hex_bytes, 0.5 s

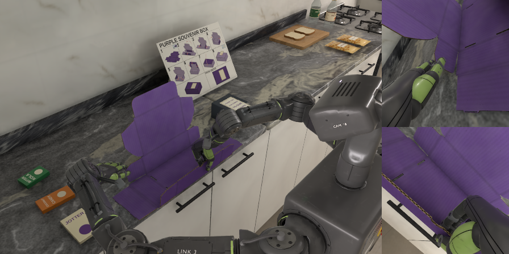R 50 816 936, 13 99 -9, -80 16 57, 0, tips 16 36 123, 20 49 125, 4 48 123, -12 45 120, -28 49 110. L -261 832 832, -4 99 11, -26 9 -96, 29, tips 55 -104 74, 27 -143 97, 4 -153 102, -17 -145 97, -39 -123 85. Base. Camera 1759, 0 57 82, 100 0 0

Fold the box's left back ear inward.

8027FC7FE800800800FFF7F28008007FE7F47F2800800800800800800800800800A2091172F65784E9CAB08800800800800800800800800800800800800800800800800800800
